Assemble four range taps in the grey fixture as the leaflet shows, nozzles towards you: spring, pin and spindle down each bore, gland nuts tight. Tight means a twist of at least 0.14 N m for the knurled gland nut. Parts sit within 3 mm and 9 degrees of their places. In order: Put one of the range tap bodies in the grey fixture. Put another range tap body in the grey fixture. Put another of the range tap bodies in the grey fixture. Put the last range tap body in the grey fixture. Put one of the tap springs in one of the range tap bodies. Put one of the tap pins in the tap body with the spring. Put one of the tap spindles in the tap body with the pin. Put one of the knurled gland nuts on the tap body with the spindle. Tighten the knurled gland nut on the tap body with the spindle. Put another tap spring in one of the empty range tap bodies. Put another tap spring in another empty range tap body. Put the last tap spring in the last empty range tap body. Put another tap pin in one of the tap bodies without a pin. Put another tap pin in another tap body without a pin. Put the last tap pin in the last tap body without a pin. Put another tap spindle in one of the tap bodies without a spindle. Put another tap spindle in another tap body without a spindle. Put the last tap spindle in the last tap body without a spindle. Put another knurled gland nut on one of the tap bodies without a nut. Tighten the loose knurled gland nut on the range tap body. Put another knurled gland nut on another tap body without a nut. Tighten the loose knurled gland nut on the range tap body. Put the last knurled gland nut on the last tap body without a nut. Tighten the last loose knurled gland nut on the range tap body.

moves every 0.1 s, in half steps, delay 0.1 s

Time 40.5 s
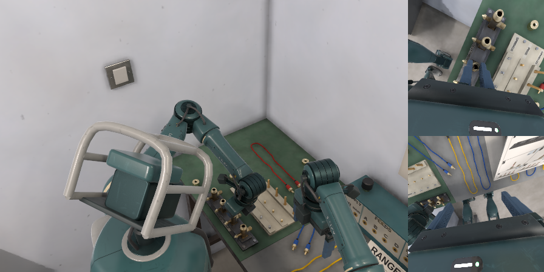C540 R551711397500600501540501408110e562680327 L504758458471590533575500566017e474685496

hold
L500500500
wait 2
L500500500500500500515
L500500500500500500511
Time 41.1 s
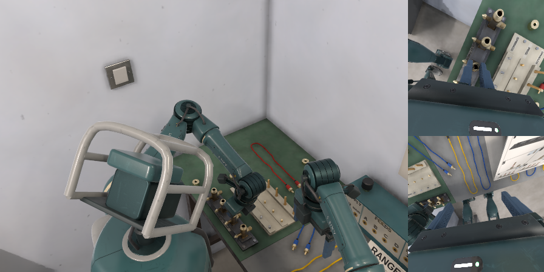C540 R552711397500600501540501408110e562680327 L504758458472590532575500566017e474685496

hold
hold
hold
L500498500
L502490503500502500500
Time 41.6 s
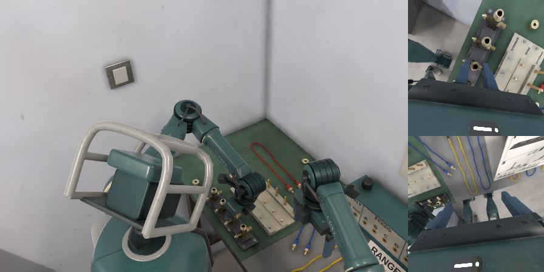C540 R552711397500600501540501408110e562680327 L504758458472590532575500566028e474685496

L504472510499506498500
L512468523493516497492
L525484543486534492500
L532502555478548488500
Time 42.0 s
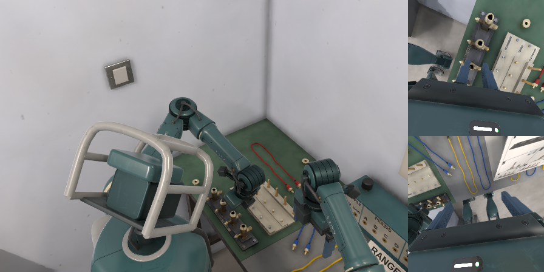C540 R552711397500600501540501408110e562680327 L506754461476592531580501559023e470683497

L531512556475556487500
L529514550474560488500
L527518547473560491500
L526522545473558495500
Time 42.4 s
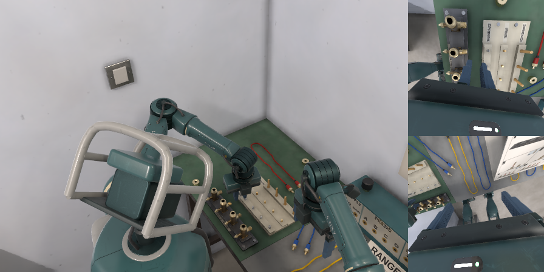C540 R552711397500600501540501408110e562680327 L512756473495598520597501523020e455686502

L522530543473554498500
L518534536478544499500e487508501
L510536524487530501500
L505528511493518500500
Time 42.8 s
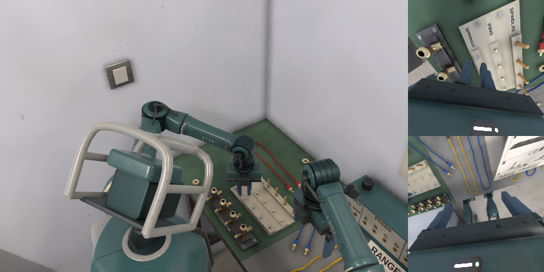C540 R552711397500600501540501408110e562680327 L516762481500600503599500488020e447689503

L502516503
hold
hold
hold
L500508500
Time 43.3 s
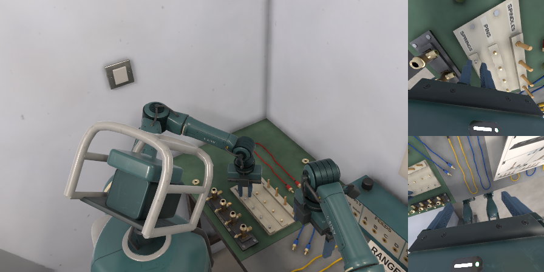C540 R552711397500600501540501408110e562680327 L517765482500600501598500483020e447690503

L500518500
L500522500
L500520500
L500514500
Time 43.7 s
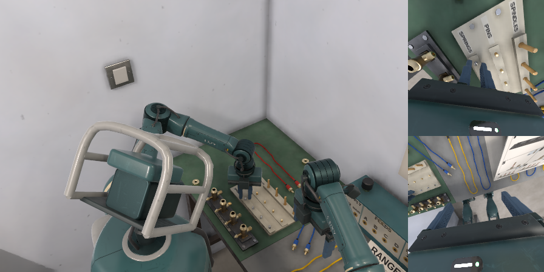C540 R552711397500600501540501408110e562680327 L517769482500600501598500483020e448691503

L499510498
hold
hold
hold
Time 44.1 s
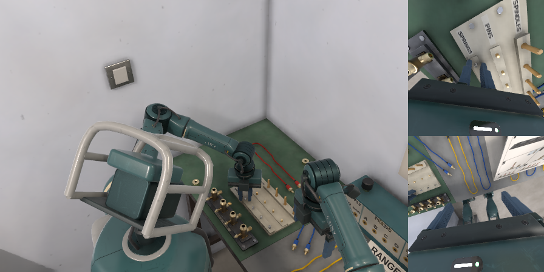C540 R552711397500600501540501408110e562680327 L517770482500600501598500483020e449692503

L500500500500500500480
hold
hold
hold
hold
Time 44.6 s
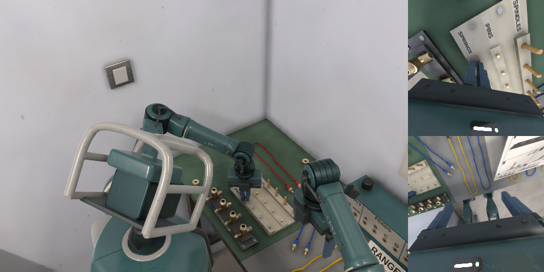C540 R552711397500600501540501408110e562680327 L517770482500600501598500483006e449692503

hold
L500492500
L498478501
L487460501
L467446504
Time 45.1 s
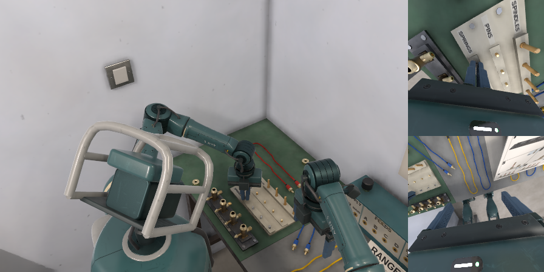C540 R552711397500600501540501408110e562680327 L516768482500600501598500483005e448691503

L443440507
L423444508
L415454508
L415464508499500503500
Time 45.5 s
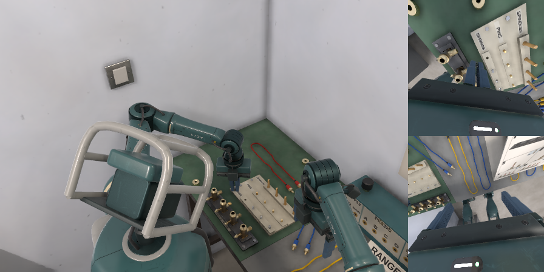C540 R552711397500600501540501408110e562680327 L506757483501600501598499483005e434690503

L429480507
L451500505
L472510504
hold
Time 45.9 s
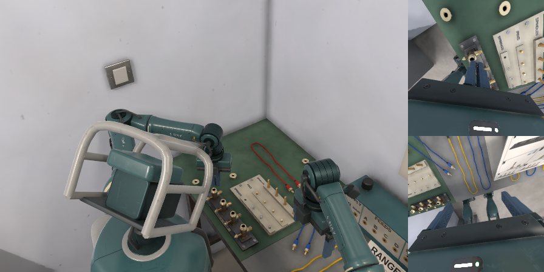C540 R552711397500600501540501408110e562680327 L491752485500600501598500483005e418693500

hold
hold
L500504500
L500508500
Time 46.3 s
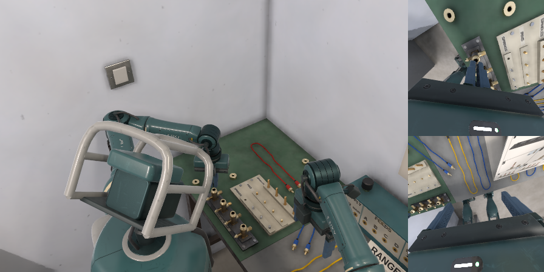C540 R552711397500600501540501408110e562680327 L490753485500600501598500483005e417693500

L500510500
L500512500
L500512500
L499510498
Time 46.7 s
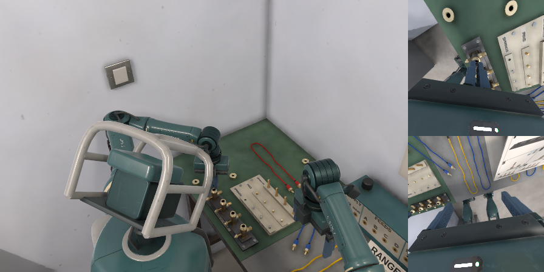C540 R552711397500600501540501408110e562680327 L490755485500600501598501483005e417693500

L499510498
L500510500
L500508500
hold
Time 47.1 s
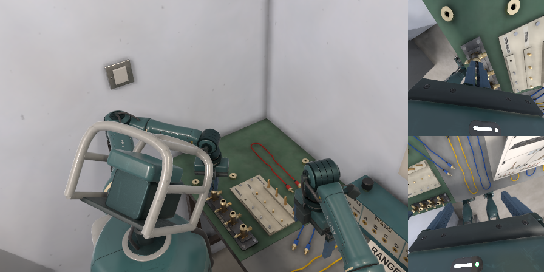C540 R552711397500600501540501408110e562680327 L489757485500600501598500483005e417694500

hold
hold
L500500500500500500514
L500500500500500500509
hold
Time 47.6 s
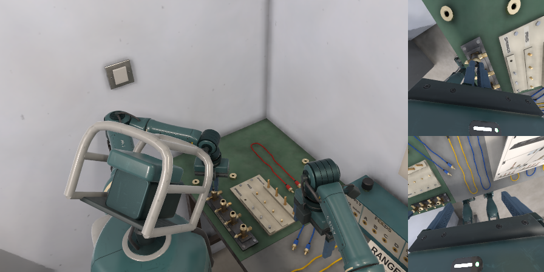C540 R552711397500600501540501408110e562680327 L489758485500600501598500483012e417694500

hold
hold
hold
L507490500500502500506
L517476501500508500500
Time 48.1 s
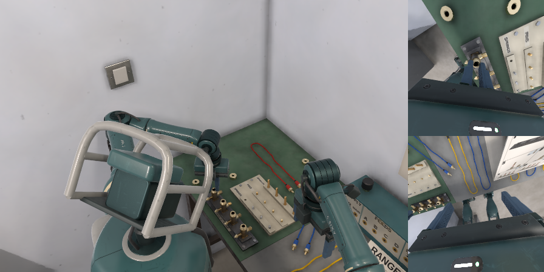C540 R552711397500600501540501408110e562680327 L489758485500600501598500483014e417694500

L543478504500520500500
L577500506500538500500
L605518510500554500500e609474516
L612526510500562500500
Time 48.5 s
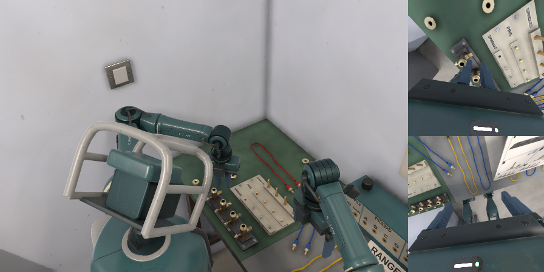C540 R552711397500600501540501408110e562680327 L501755486500600501593500463020e426692502

L608526510502562499500
L601530507500556500500
L580532507499542498500
L550534504501526497500
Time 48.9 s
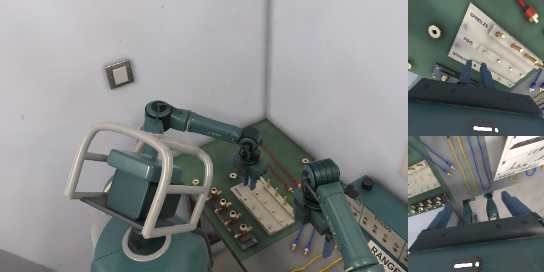C540 R552711397500600501540501408110e562680327 L523761488500600501570501429020e450689503

L522528501501512497500
L507516500
hold
hold
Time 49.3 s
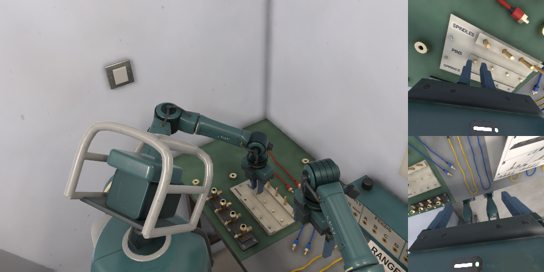C540 R552711397500600501540501408110e562680327 L528766488501600501564500423020e457690502

hold
L498508501
L498516501
L499520503
L501518502
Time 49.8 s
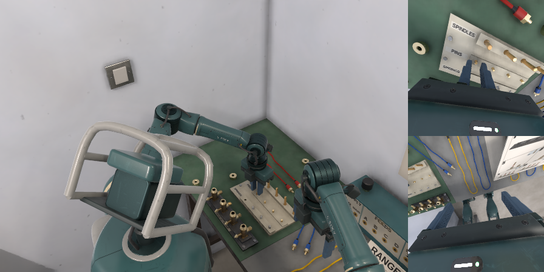C540 R552711397500600501540501408110e562680327 L527768488501600501564500423020e457691502

L500514500
L500508500
hold
hold
